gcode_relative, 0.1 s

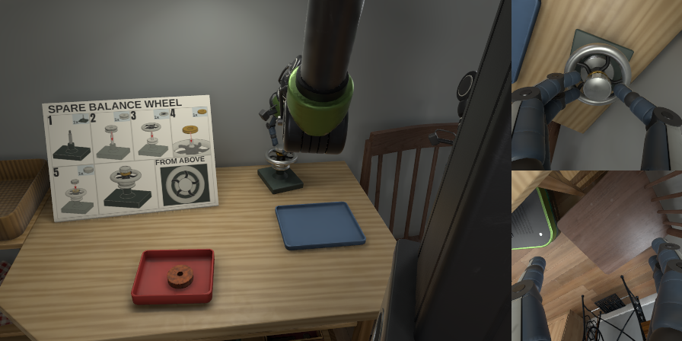R 566 -21 120, 0 0 -100, 100 0 0, 126, tips 0 -75 146, 12 74 147, -12 74 147. L 594 431 123, -1 -1 -100, 53 85 -1, 41, tips 0 30 145, 12 -28 146, -12 -28 146. Base. Camera -331 151 640, 79 31 -53, 37 -93 2

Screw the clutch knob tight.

T2 G91 G1 X0.0 Y0.0 Z0.0 A0.0 B0.0 C11.3 S53.3
